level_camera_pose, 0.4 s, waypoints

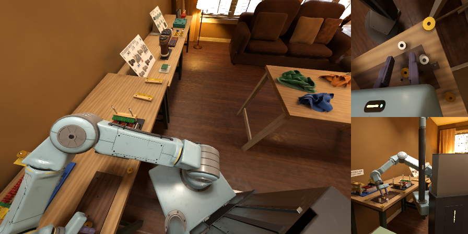R -329 598 -124, 50 84 -23, -43 1 -90, 34. Camera 1466, 0 81 59, 100 0 0
R418649219550584477457501410034

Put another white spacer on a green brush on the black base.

R419650219550584477457501410034
